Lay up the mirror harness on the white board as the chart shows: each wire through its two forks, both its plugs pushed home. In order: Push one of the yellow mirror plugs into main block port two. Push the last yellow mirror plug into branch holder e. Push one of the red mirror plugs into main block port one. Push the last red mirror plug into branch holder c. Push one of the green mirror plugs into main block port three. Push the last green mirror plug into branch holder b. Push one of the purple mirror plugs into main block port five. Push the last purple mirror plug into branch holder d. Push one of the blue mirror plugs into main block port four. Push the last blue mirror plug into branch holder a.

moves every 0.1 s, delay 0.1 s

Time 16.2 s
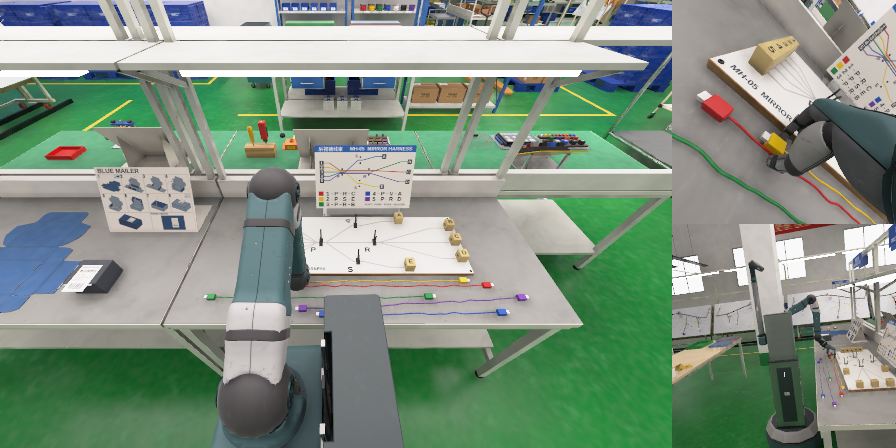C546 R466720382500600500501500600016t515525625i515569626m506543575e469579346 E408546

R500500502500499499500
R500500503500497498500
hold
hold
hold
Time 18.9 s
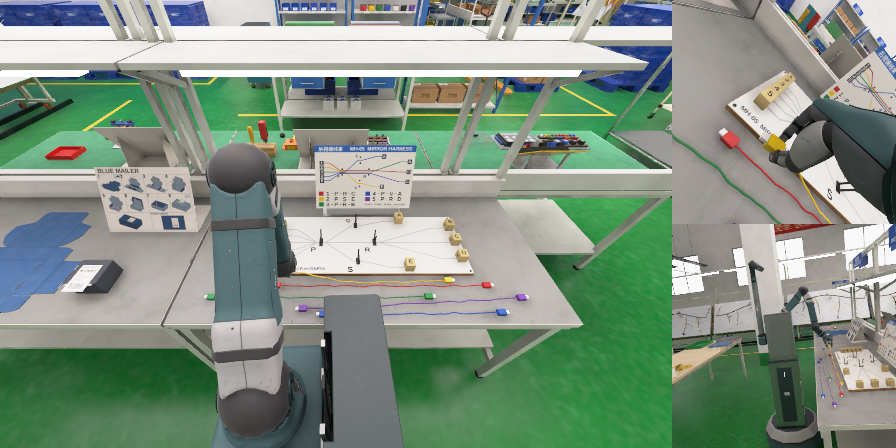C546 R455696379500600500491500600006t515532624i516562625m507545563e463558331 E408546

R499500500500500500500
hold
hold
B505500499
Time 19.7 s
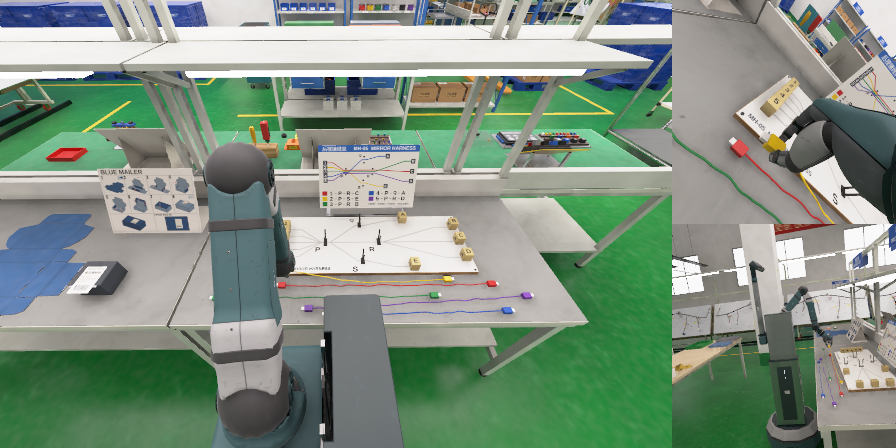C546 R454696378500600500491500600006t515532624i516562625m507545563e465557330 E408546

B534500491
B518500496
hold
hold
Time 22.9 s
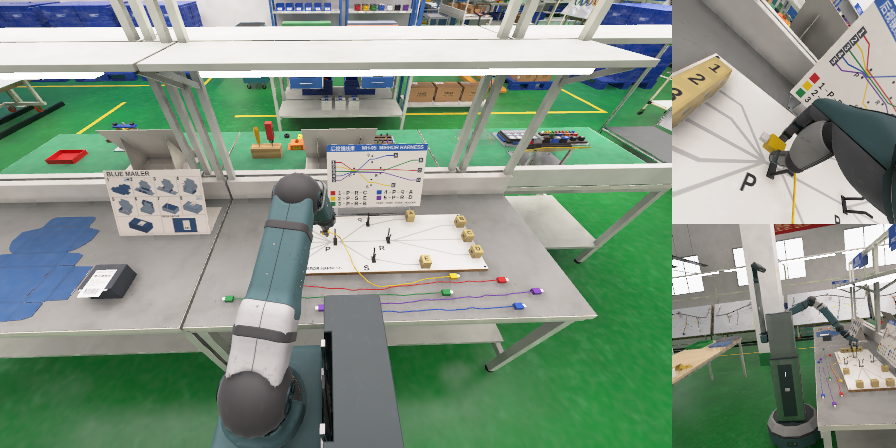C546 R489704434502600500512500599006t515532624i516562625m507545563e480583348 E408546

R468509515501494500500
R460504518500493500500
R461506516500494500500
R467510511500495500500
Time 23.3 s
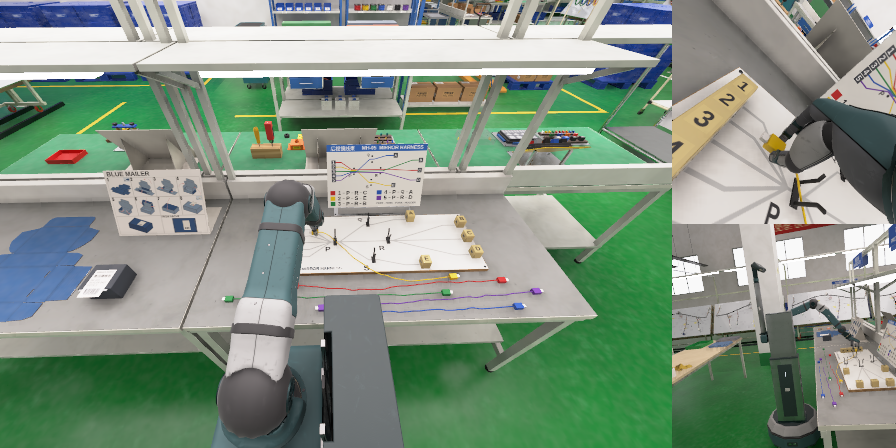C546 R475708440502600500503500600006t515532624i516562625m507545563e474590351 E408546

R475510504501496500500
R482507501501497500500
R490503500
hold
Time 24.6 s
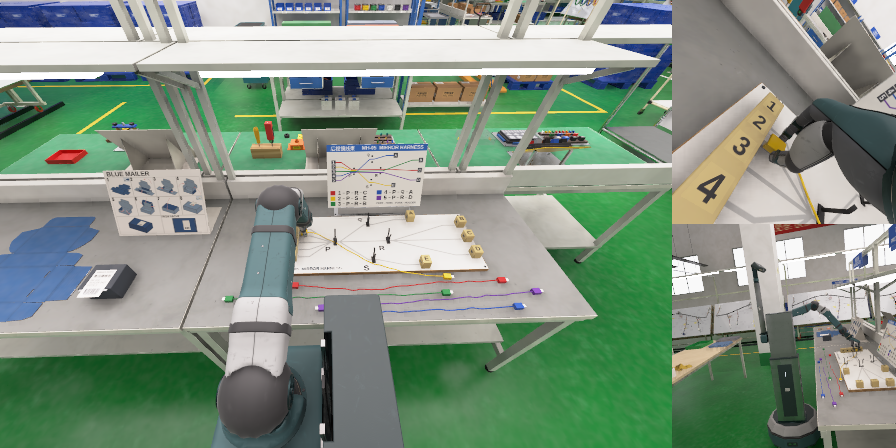C546 R465712442502600501497499600006t514532624i516562625m507545563e468595353 E408546

R496500499
hold
R498500499
hold
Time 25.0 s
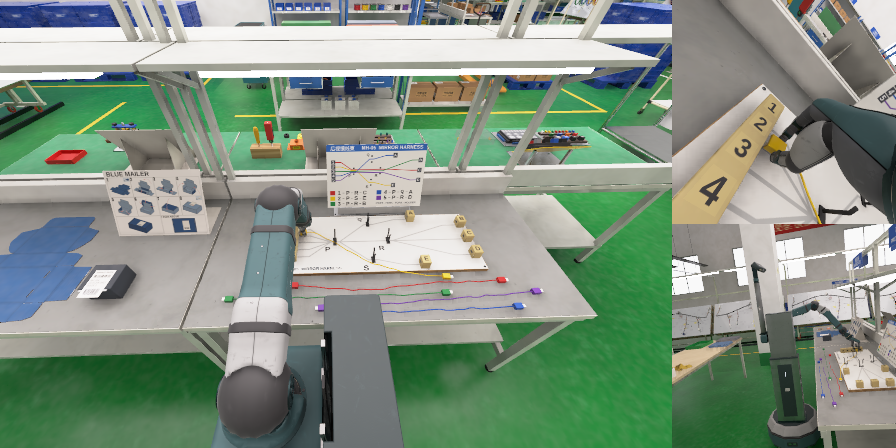C546 R464712442502600501497499600006t513533624i515562625m507545563e467595353 E408546

hold
R496501497500499500500
R493501495
R491501494499498500500
R490502494
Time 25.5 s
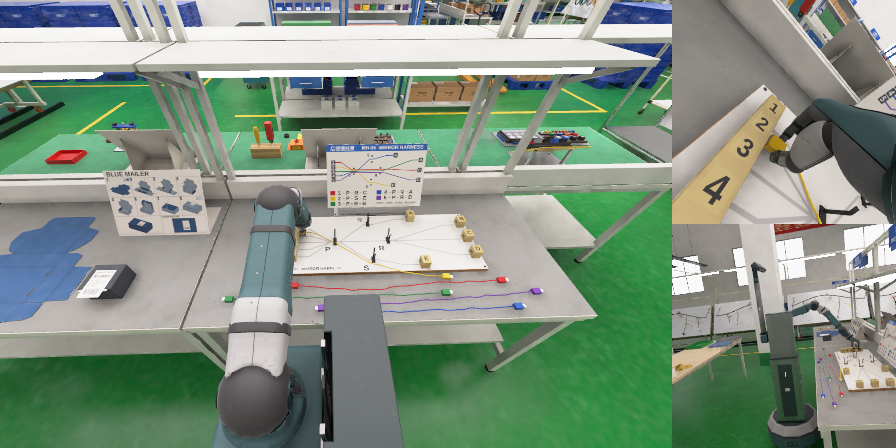C546 R463712442502600502496498600006t514533624i515563626m507545563e467594353 E408546

R488502494499498500500
R486502493
R486502493500498500500
R488503493499498500500
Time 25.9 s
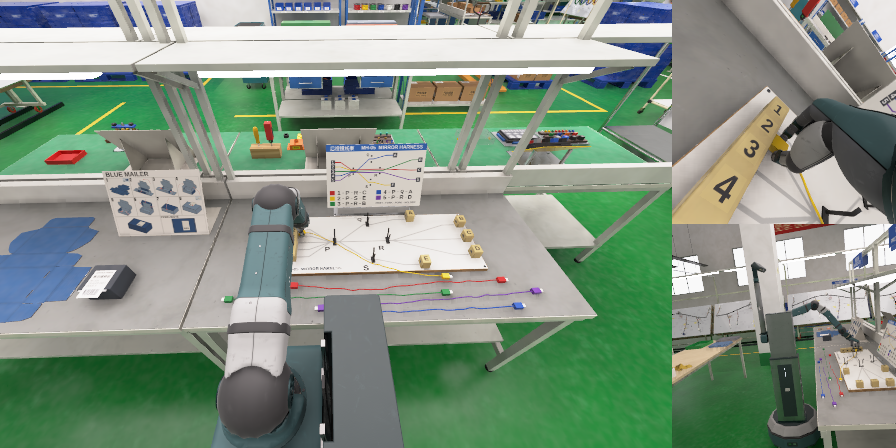C546 R461712440502600502495499600005t512535623i515565626m507545563e466594352 E408546

R489502494
hold
hold
hold
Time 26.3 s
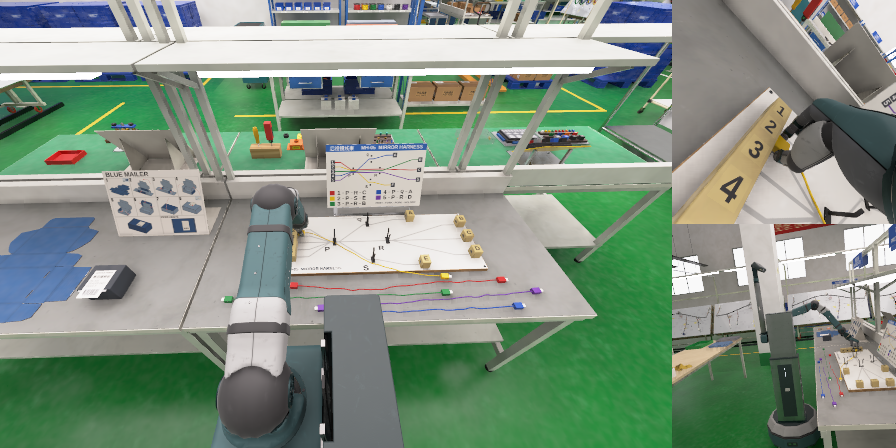C546 R460712440502600502494498600004t510537623i515567626m507545563e465594352 E408546

R497500500499499500500t507526489i506467487
R502499504499500500500t503509497i502488497
R502498504t500499500i500502500
R500499503500500500500t500498499i500504500
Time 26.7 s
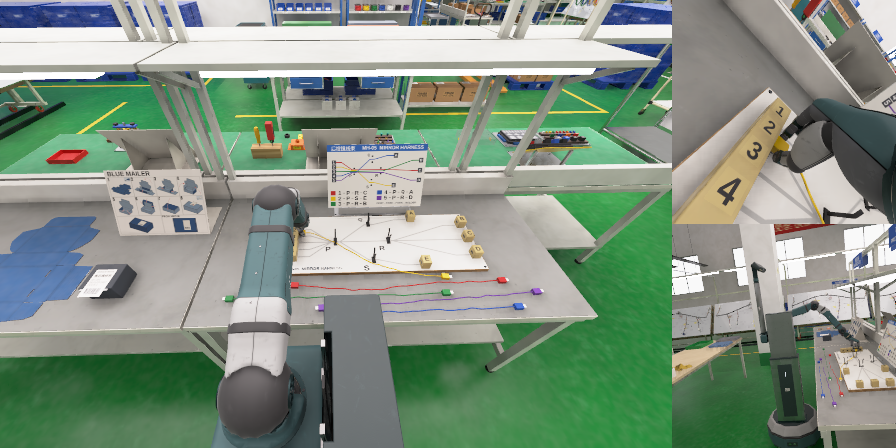C546 R461712441502600501495499600006t510534623i515566626m507545563e467594353 E408546

R501499502t500498499i500506500
R501497501t500499499i500504500
R501490501500501500500i500501500
R501481500
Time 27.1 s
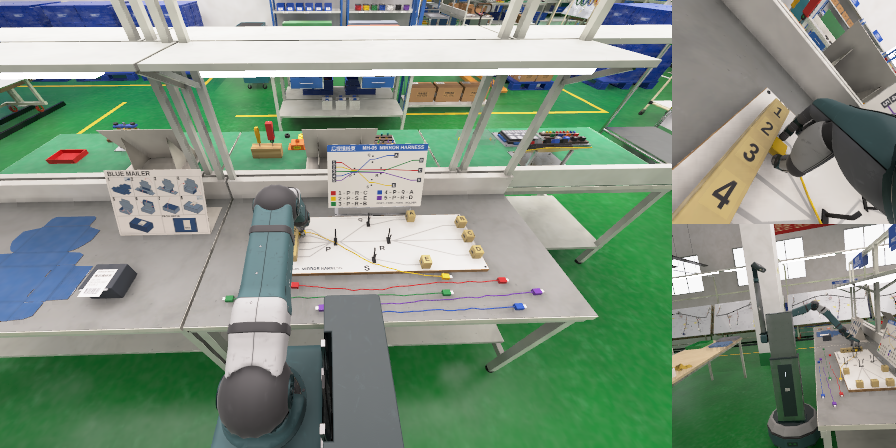C546 R462711442502600501495499600013t510530623i515571626m507545563e467594353 E408546

R501470496499502501500
R502465488499502501500t502498501i500498500m500499504
R504469477499502501500t503497501i500497499m500499507
R506479465499502501500t504497501m500499507
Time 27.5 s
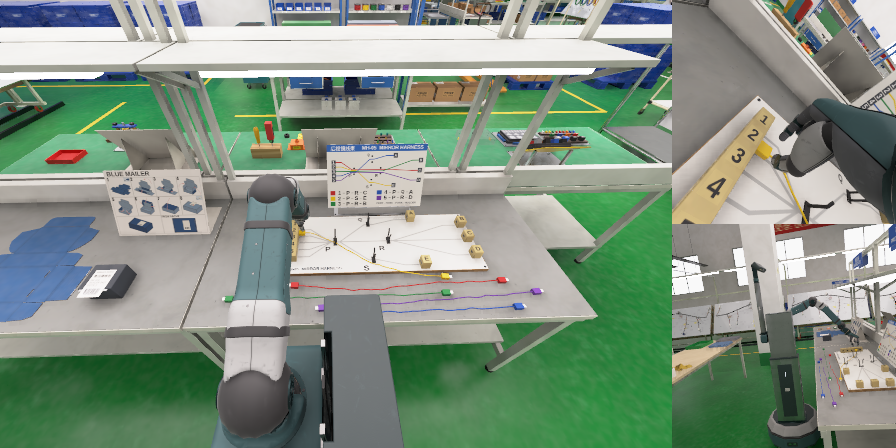C546 R462699439501600501498499600013t511529623i515570626m507544566e467585349 E408546

R509490455499502501500t503498501i500498500m500500505
R510497451499502500500t502499501i500499500m499500504
R510500449499502500500
R510501449500502500500t501500500i500499500m500500502
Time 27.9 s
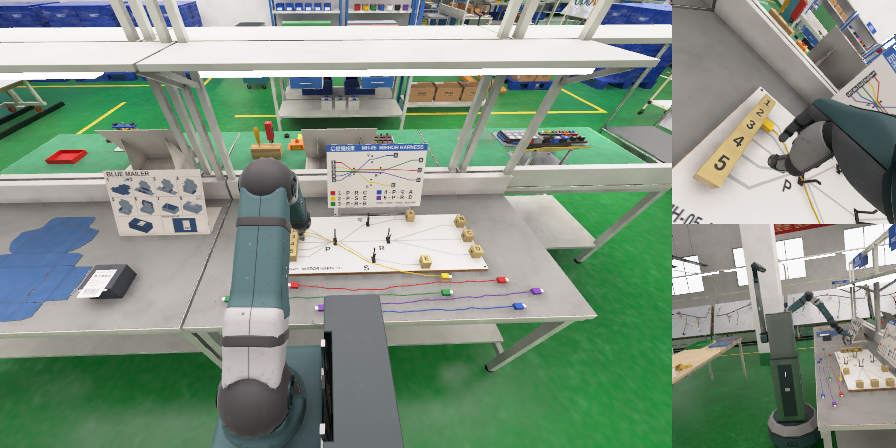C546 R466695420500600500501500600014t514527624i515568626m506543572e469571342 E408546

R511501448499502500500
R511502449499503500500
R512504452499503500500
R512506455499503500500
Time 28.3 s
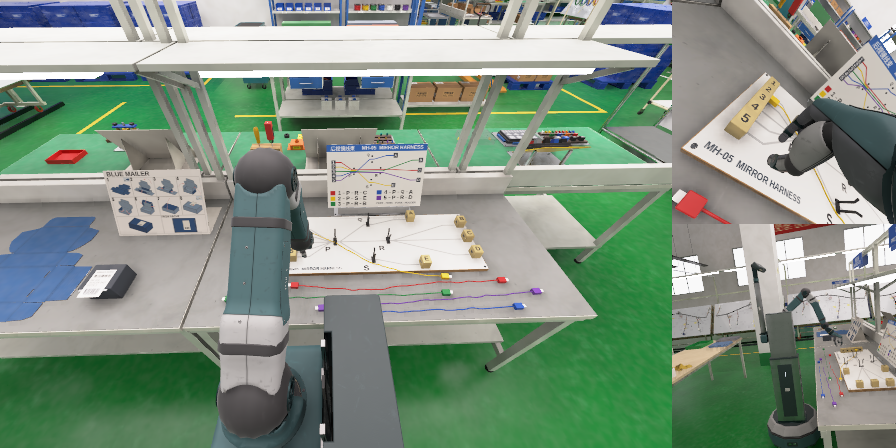C546 R470695399500600501505499600013t515527624i515567626m507543574e471563335 E408546

R512507462499503500500
R511507470499503500500
R507504482
hold
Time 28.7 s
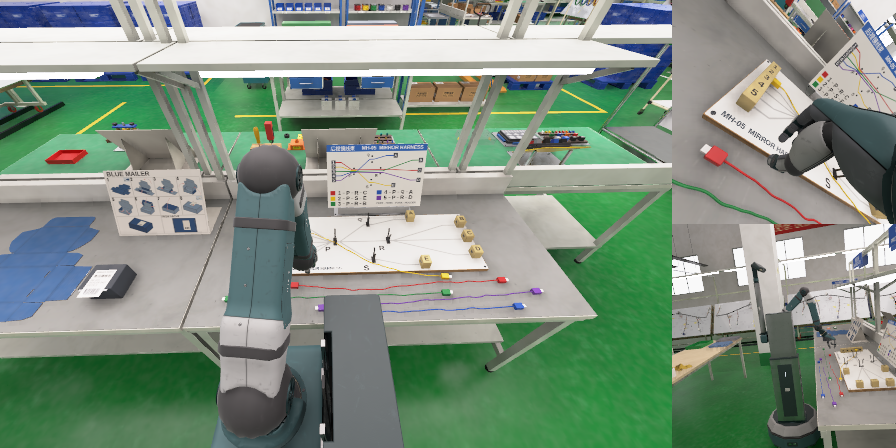C546 R474698384500600500509500600013t515527624i515567626m507543574e473560333 E408546

R501500500500500500500
hold
R500500500
hold
B496500500
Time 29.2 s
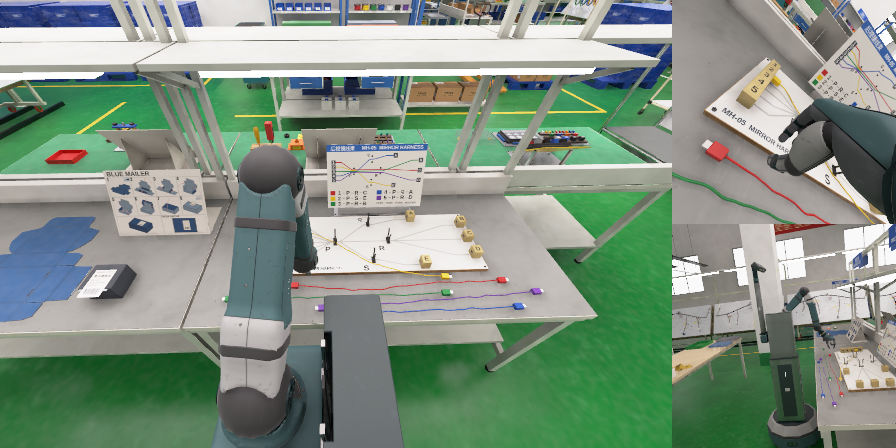C546 R475698383500600500509500600013t515527624i515567626m507543574e474560332 E408546

B489500500
B480500500
B472500501
B464500501
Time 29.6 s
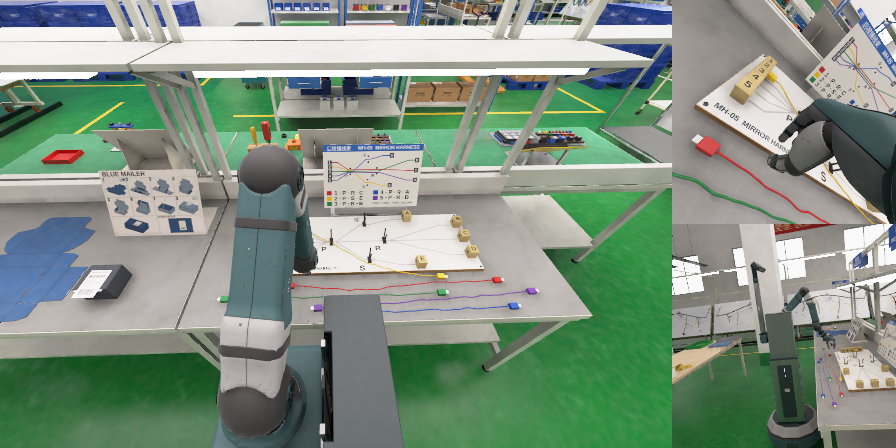C546 R475698383500600500509500600013t515527624i515567626m507543574e473560332 E408546

B456500502
B450500501
B444500501
B439500501
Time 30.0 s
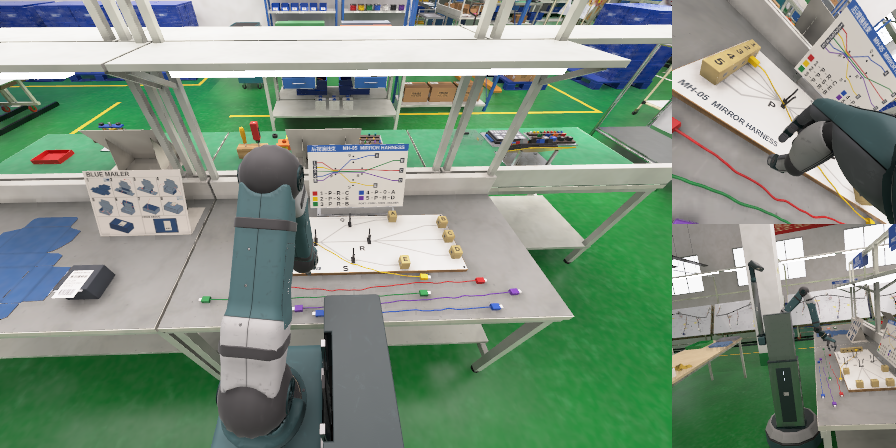C546 R475698383500600500509500600013t515527624i515567626m507543574e471560332 E408546

B434500501
B431500501
B428500501
B427500501
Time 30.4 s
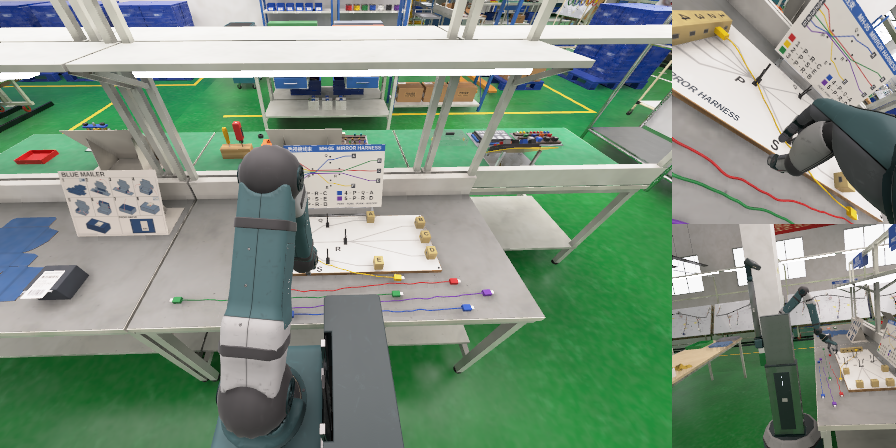C546 R475698383500600500509500600013t515527624i515567626m507543574e470560332 E408546

B426500500
B426500500
B428500500
B430500501
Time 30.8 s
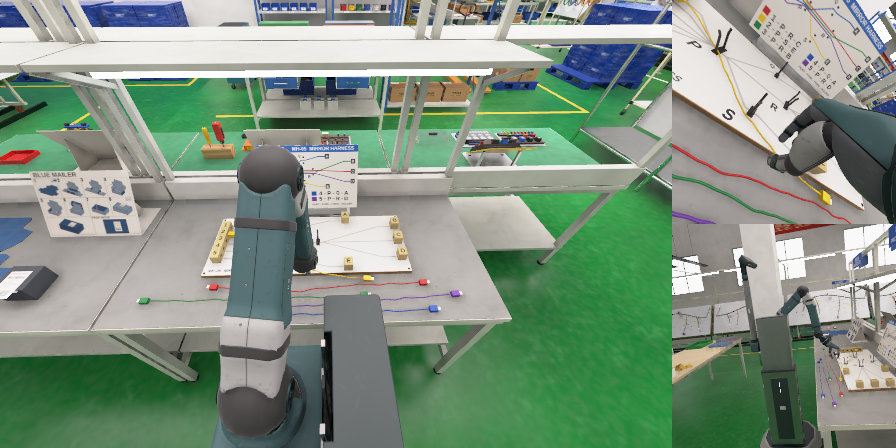C546 R475698383500600500509500600013t515527624i515567626m507543574e470560332 E408546

B433500501
B438500500
B443500500
B449500500
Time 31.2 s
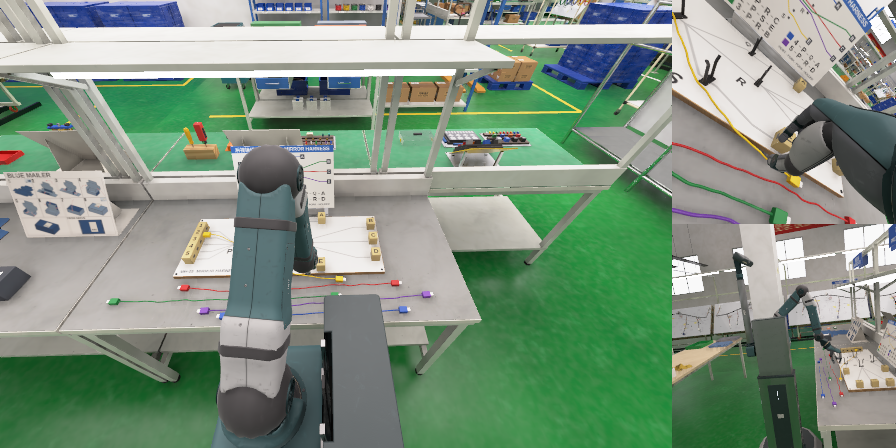C546 R474698383500600500509500600013t515527624i515567626m507543574e470560332 E408546

B455500501
B462500500
B470500500
B479500500
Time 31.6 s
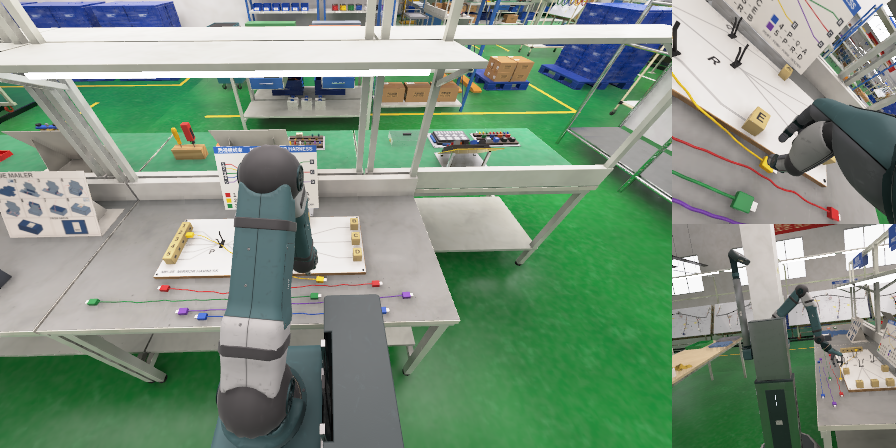C546 R474698383500600500509500600013t515527624i515567626m507543574e472560332 E408546

B487500500
hold
hold
hold
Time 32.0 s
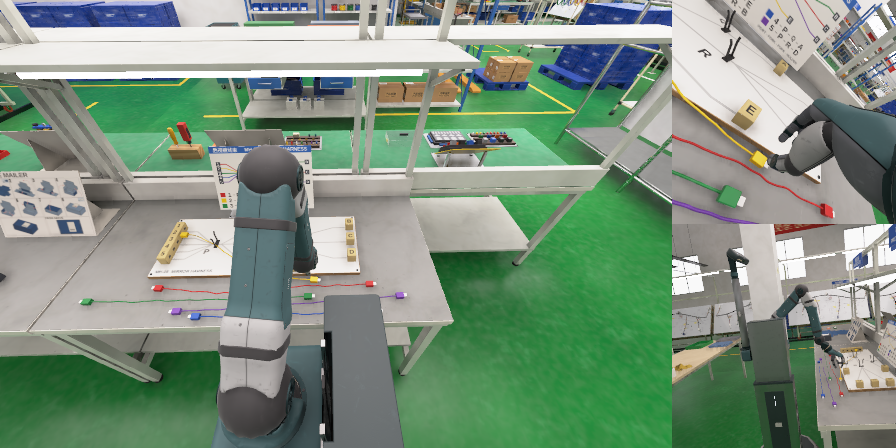C546 R474698383500600500509500600013t515527624i515567626m507543574e473560332 E408546

hold
hold
hold
hold
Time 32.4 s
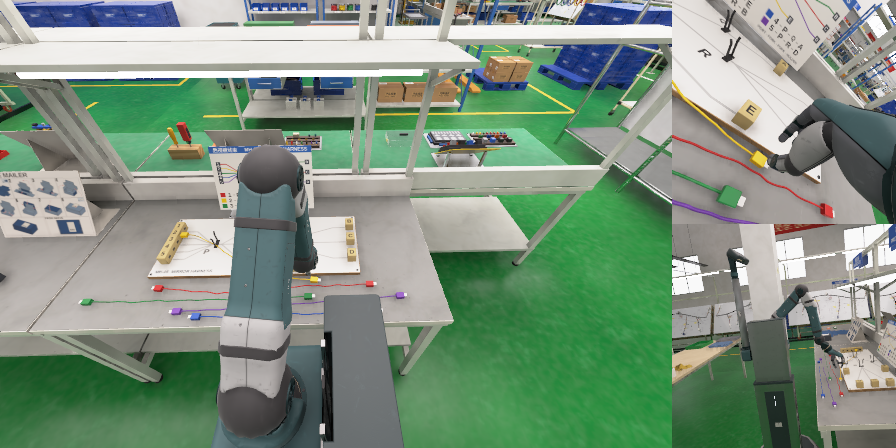C546 R475698383500600500509500600013t515527624i515567626m507543574e474560332 E408546

R502513501t500498500i500501500
R504526502500500499500
R505533503
R504532503
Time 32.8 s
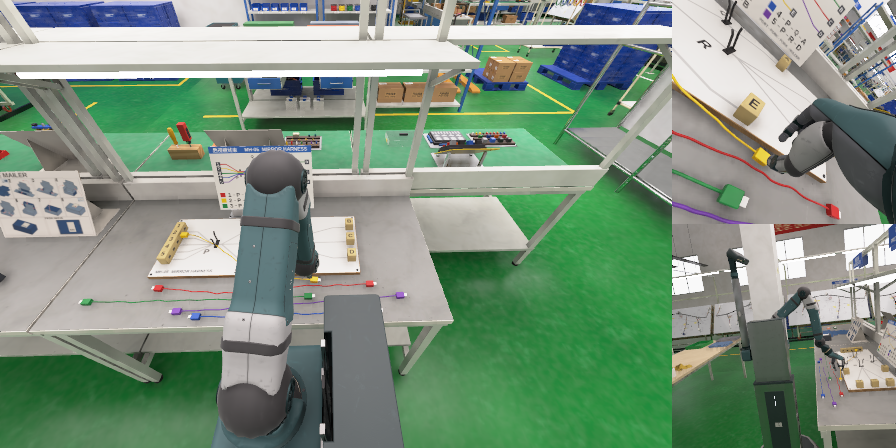C546 R476705384501600500509500600015t515525624i515568626m507543574e474564336 E408546

R502526501
R501520499
R500514498
R500510496
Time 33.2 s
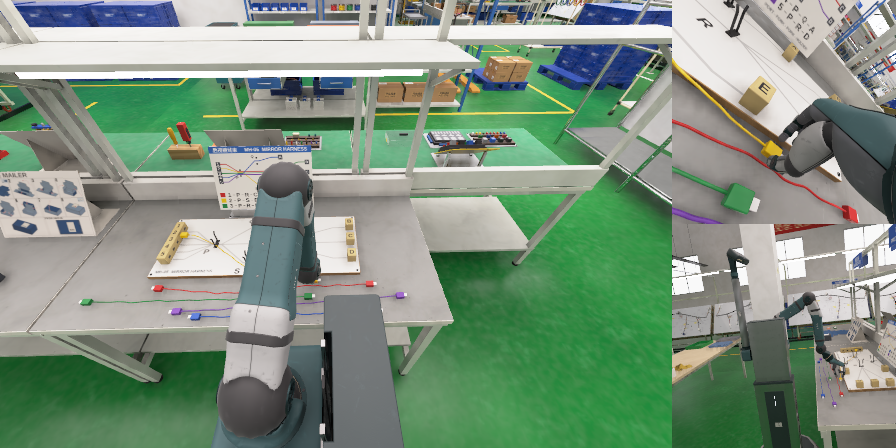C546 R477715384501600500509500600016t515525624i515568626m507543574e476574343 E408546

R500508495
R500507495
R499507495
R497506496
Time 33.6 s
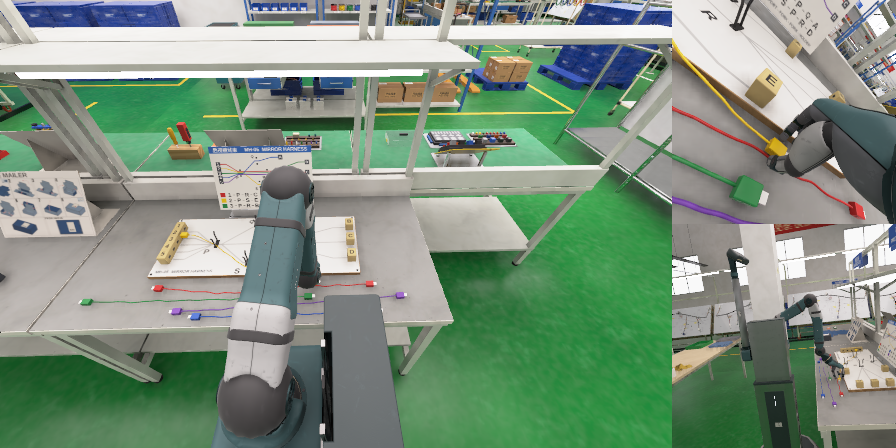C546 R477718383501600500509500600016t515525624i515569626m507543574e476578345 E408546

hold
R499501499
hold
hold
R498500502500498499500
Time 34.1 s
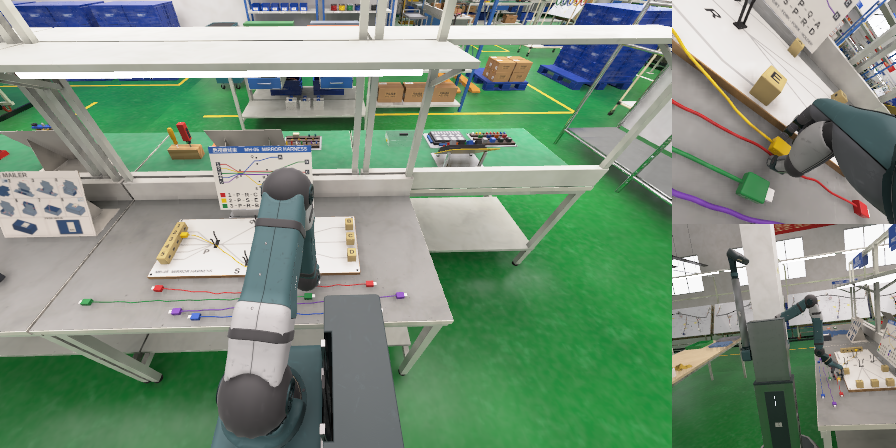C546 R476720382501600500509500600016t515525624i515569626m507543574e476579346 E408546

R498500503500497498500
hold
R499500501
hold
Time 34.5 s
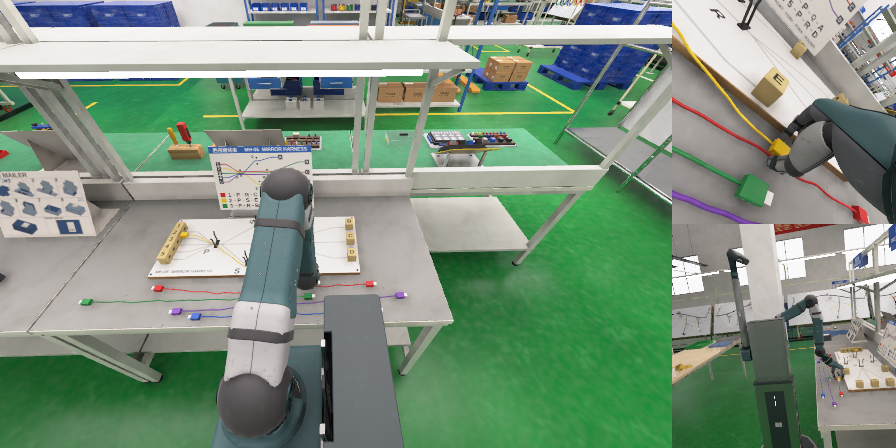C546 R475720383502600500506500600016t515525624i515568626m507543574e475579346 E408546

hold
Rt500505500i500494500
hold
Rt500505500i500493500
Rt500504500i500498499
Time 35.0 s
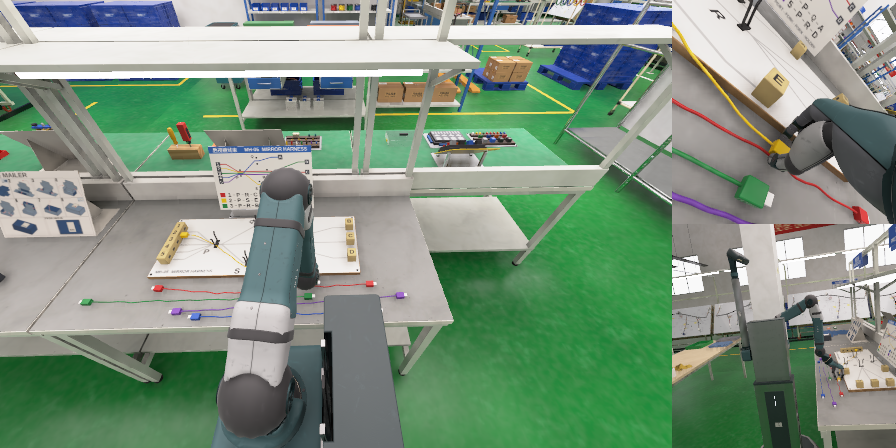C546 R475720383502600500506500600010t515529624i515564626m507543574e475579346 E408546

Rt501513496i502485495m500500499
Rt503527490i505471488m500500497
Rt505537482i508462480
Rm500500497
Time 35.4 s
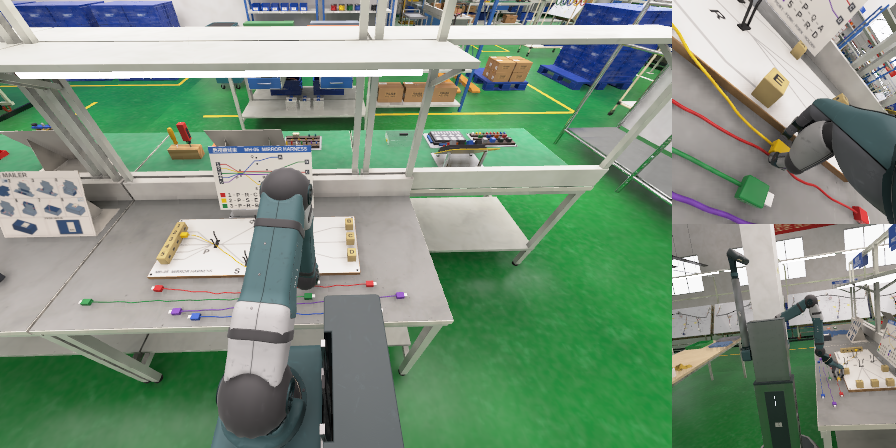C546 R475720383502600500506500600007t515530624i517561625m507543572e475579346 E408546

Rm500500497
Rm500500497
Rt505537483m500500497
R499498500
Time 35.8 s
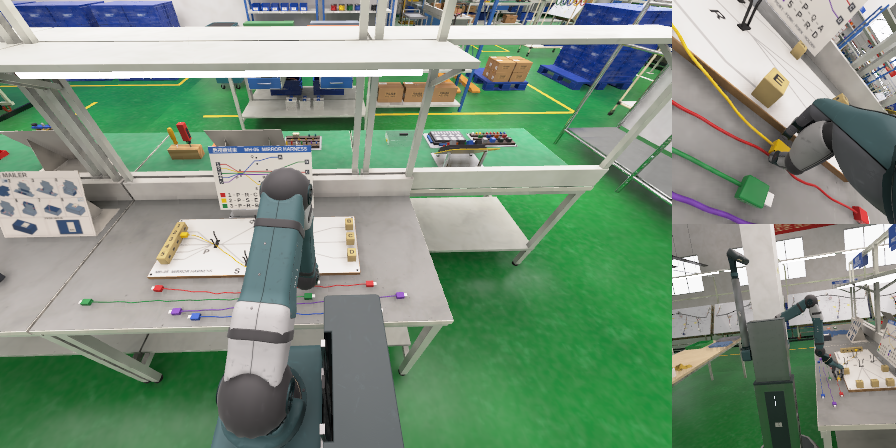C546 R475720383502600500506500600006t515531624i516561625m507543568e475579346 E408546

R495485500500499500500i508462480m500500497
R489471499500497500500
R482460499500496501500m500500497
R476457499500496502500
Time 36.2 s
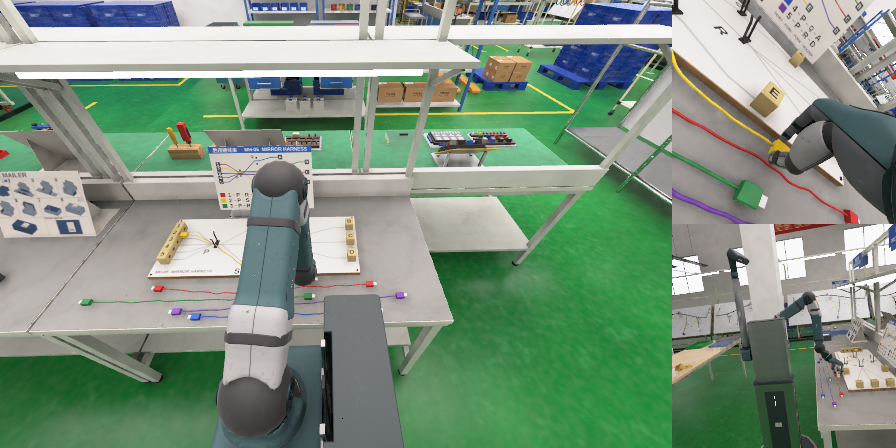C546 R472712382502600500504500600006t515531624i515561626m507544565e474573343 E408546

R475461500500496502500
R478469500499497502500t505538482m500501499
R486482500499498501500
hold
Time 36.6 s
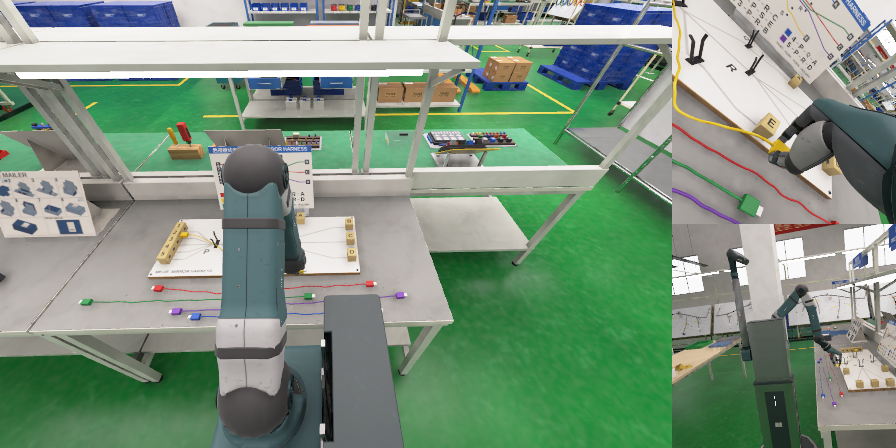C546 R463697382500600500499500600007t515531624i515561626m507544563e468560332 E408546

hold
hold
hold
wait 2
R499500500
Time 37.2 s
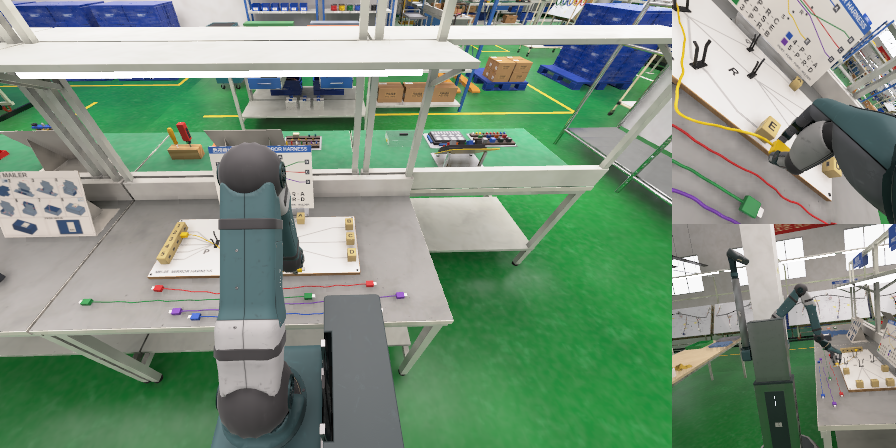C546 R462696382500600500498500600007t515531624i515561626m507545563e467558331 E408546

hold
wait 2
B504500500
B517500500
B533500499
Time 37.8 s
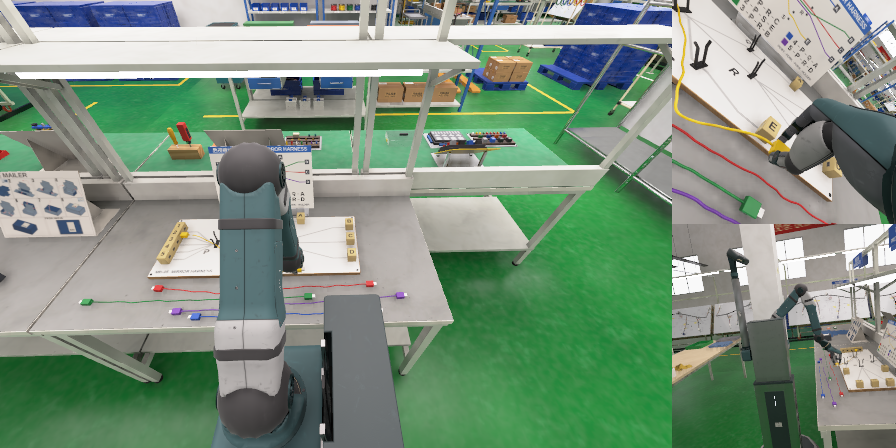C546 R462696382500600500498500600007t515531624i515561626m507545563e466558331 E408546

B544500498
B544500498
B536500498
B520500499
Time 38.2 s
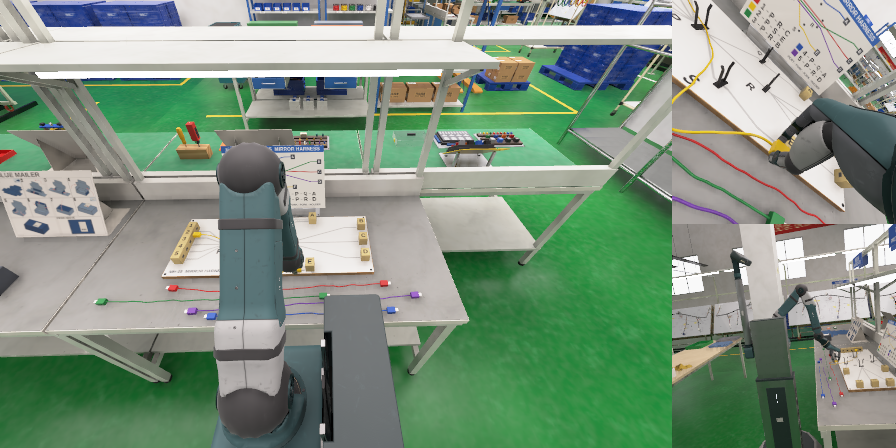C546 R463696382500600500498500600007t515531624i515561626m507545563e468558331 E408546

hold
hold
hold
hold
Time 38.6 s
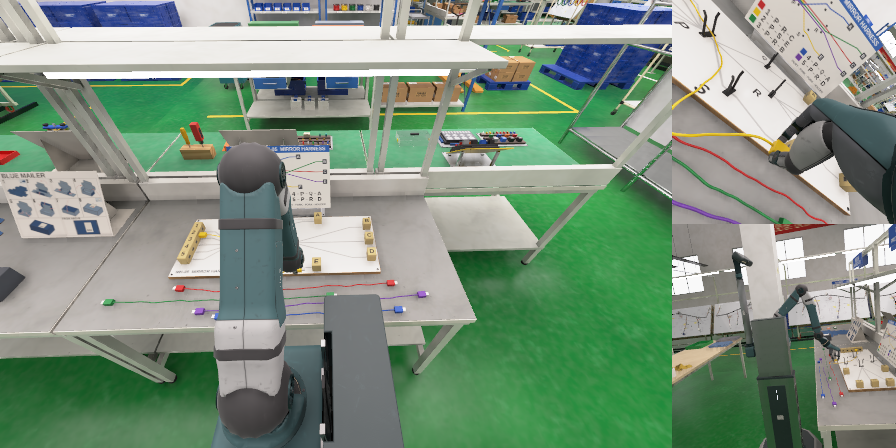C546 R462696382500600500498500600007t515531624i515561626m507545563e467558331 E408546

hold
hold
R488500507500497500500
R473500514500494500500
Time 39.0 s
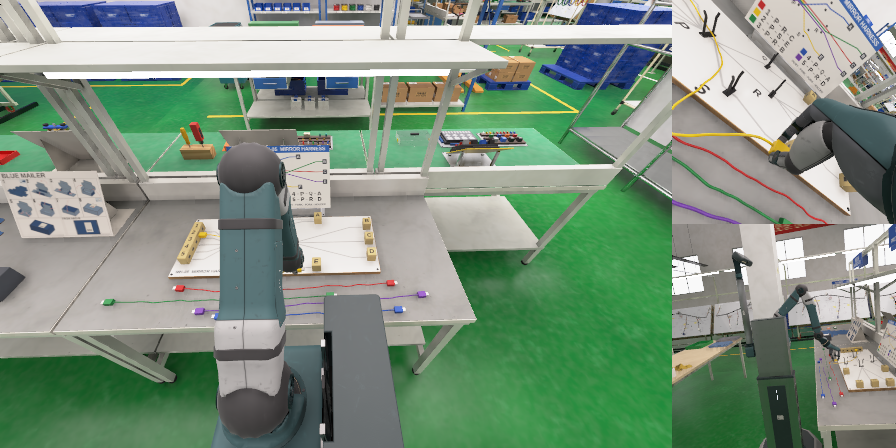C546 R462696382500600500498500600007t515531624i515561626m507545563e467558331 E408546

R461500521500491500500
R455500525500490500500
R454499529500490500500
R457500531500492500500
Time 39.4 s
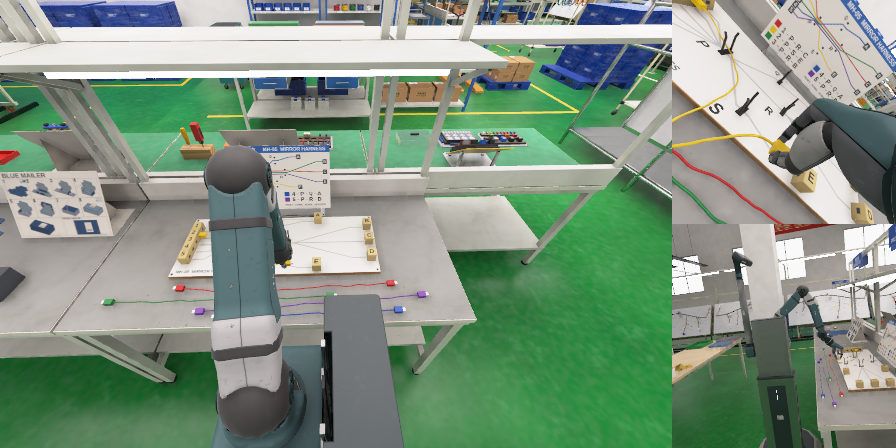C546 R448696390500600499487501599007t515531624i515561626m507545563e460561333 E408546

R465500532501494500500
R474501530
R486502524500499501500
R496506516
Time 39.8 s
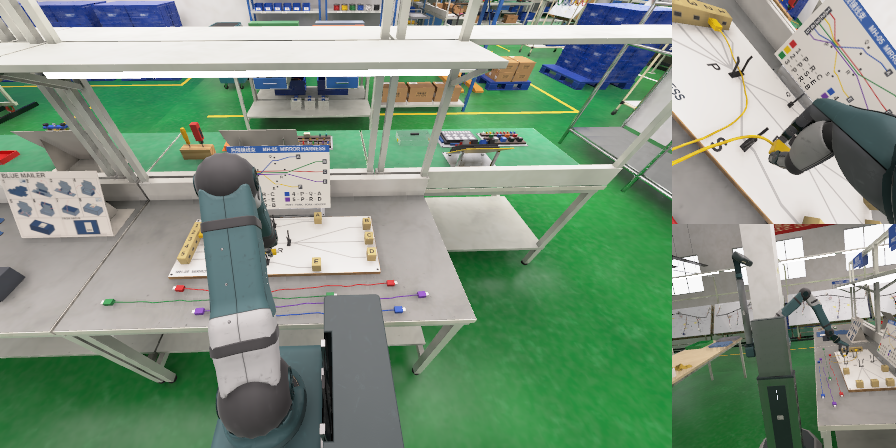C546 R434696404500600499477501597007t515531624i515561626m507545563e453566336 E408546

R503517509501501500500
R506526503501501500500
R509528497500502500500
R514523493500503500500
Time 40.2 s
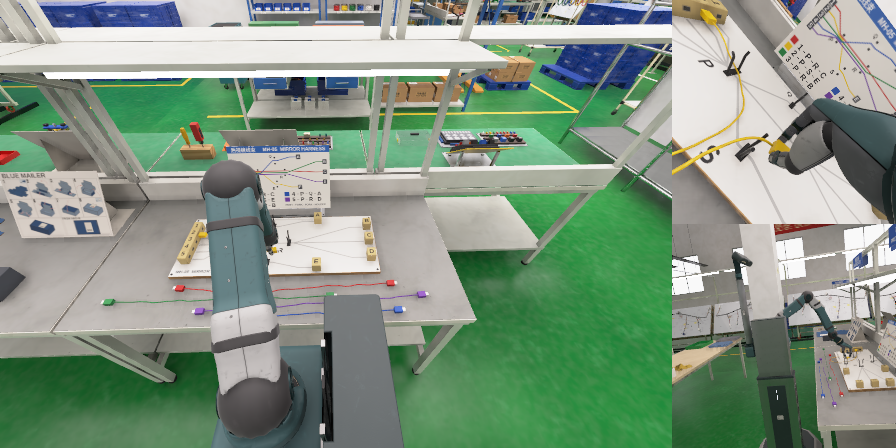C546 R434703408500600499478501598007t515531624i515561626m507545563e453572341 E408546

R525514486501504500500
R536507481501506500500
R544503482501508499500
R547503487501508499500
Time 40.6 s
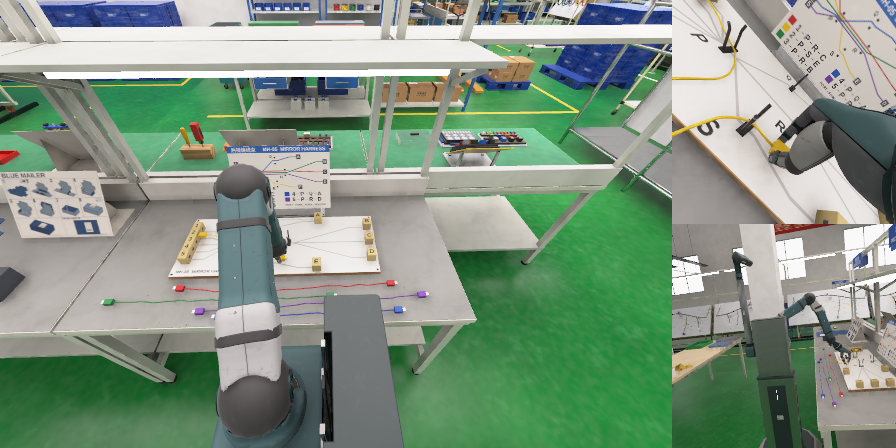C546 R444710403500600500484500599007t515531624i515561626m507545563e457575343 E408546

R543502491501507498500
R537502494500506498500
R528502497500505499500
R520503499500504499500
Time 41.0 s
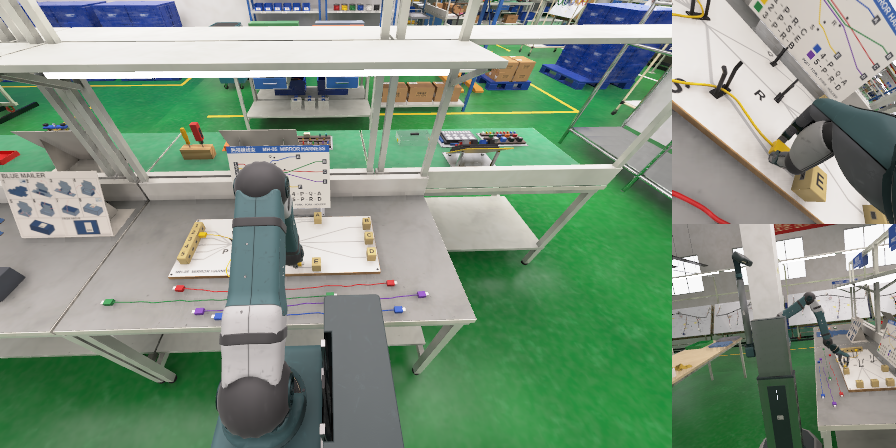C546 R461711399502600501495499600007t515531624i515561626m507545563e466574344 E408546

R511502500
R505501500
hold
hold
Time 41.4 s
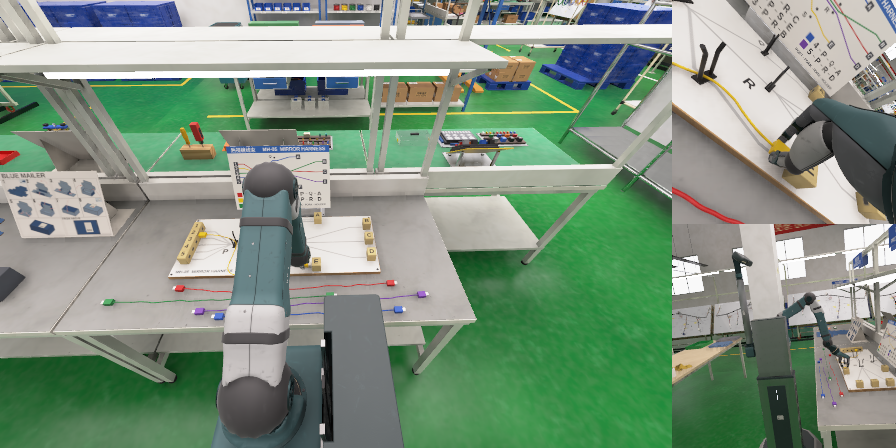C546 R466712399502600501498499600007t515531624i515561626m507545563e469575344 E408546

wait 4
R501499500
hold
R500500500
hold
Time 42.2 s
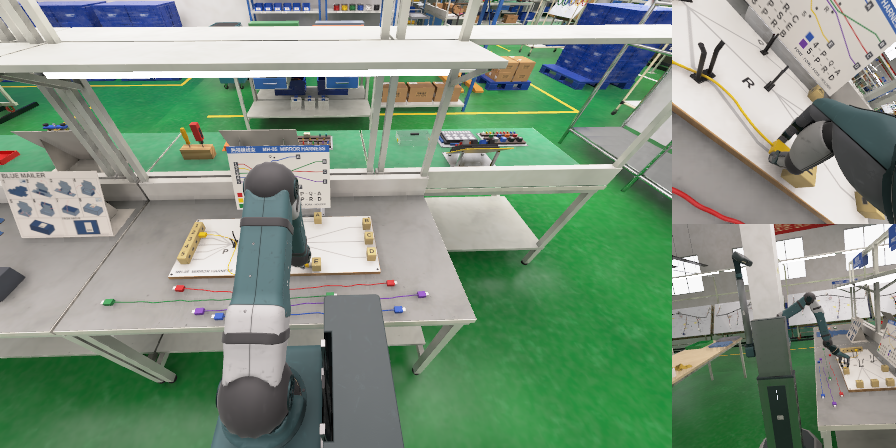C546 R466712399502600501498499600007t515531624i515561626m507545563e469575344 E408546

hold
R499500499
R500500499
R502500500
R504500500500501500500
R505500500
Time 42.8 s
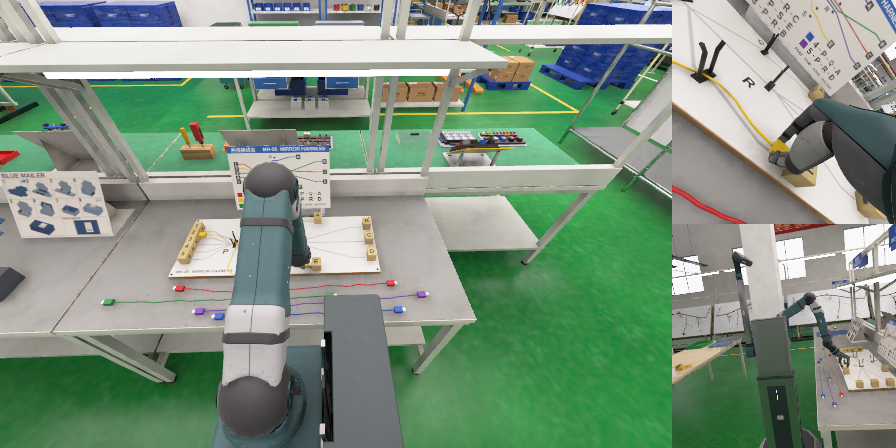C546 R466712398503600501498499600007t515531624i515561626m507545563e469575344 E408546

R504500500500501500500
hold
hold
R504500499500501500500
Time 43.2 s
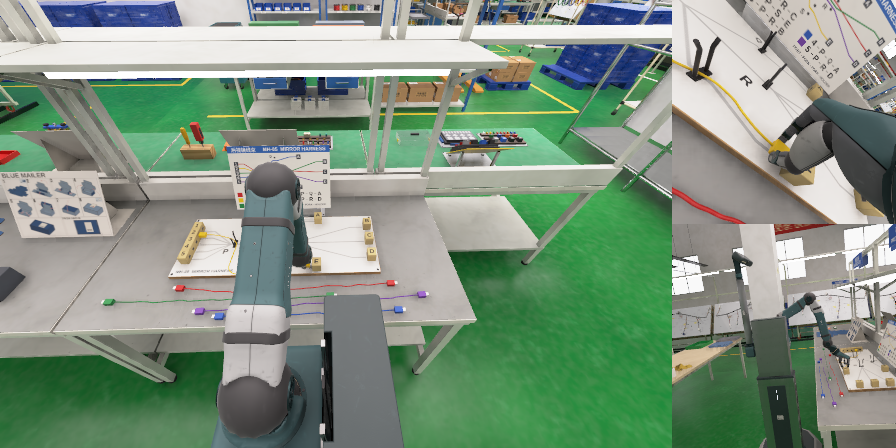C546 R468712399502600501499499600007t515531624i515561626m507545563e470575344 E408546

R507501499
R508502498500502500500
R509502497
R510501496499502500500
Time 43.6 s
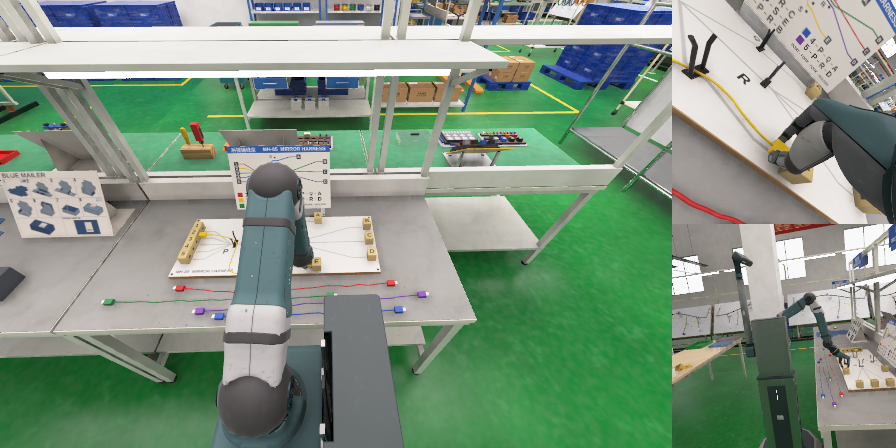C546 R469712399502600501501499600007t516531624i516561626m507545563e471575344 E408546

R512502495499502500500
R513502494500502500500
R512502494500502500500
R511503495499502500500
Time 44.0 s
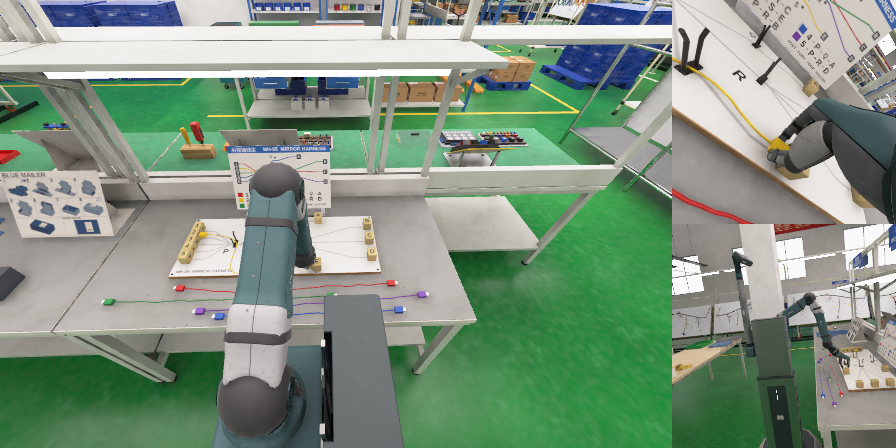C546 R472712398502600502502498600006t519532624i516562626m507545563e473575344 E408546

hold
hold
R508503495
R507502495t499528488i505468485
R502501498499500500500t499510497i501488497
